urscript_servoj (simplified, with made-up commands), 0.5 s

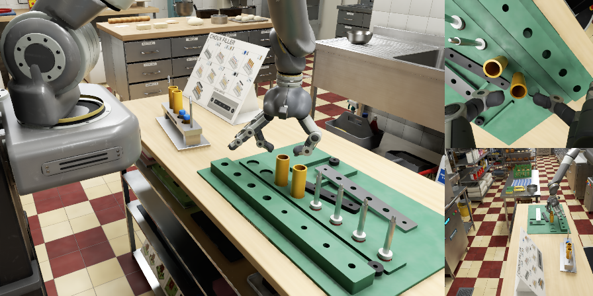R joints 26 42 34 114 -49 42 -110, 551 14 947, 0 0 -100, -66 75 0, 47, tips 0 -36 158, 30 125 157, 0 34 160, -30 124 157. Torso joints 869. Base. Camera -19 -650 1375, 46 78 -44, 86 -51 0
servoj([0.4605, 0.7249, 0.5884, 1.9830, -0.8552, 0.7401, -1.9209])
rq_move(176)
set_thumb([0.000, -0.036, 0.158])
set_index([0.030, 0.125, 0.157])
set_middle([0.000, 0.034, 0.160])
set_ring([-0.030, 0.124, 0.157])
set_torso([0.869])
set_base([0.000, 0.000, 0.0000])

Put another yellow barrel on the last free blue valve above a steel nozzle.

servoj([0.4321, 0.7543, 0.5505, 1.9886, -0.8798, 0.6871, -1.8626])
set_index([0.030, 0.124, 0.157])
set_ring([-0.030, 0.125, 0.157])
set_base([0.000, 0.000, 0.0005])
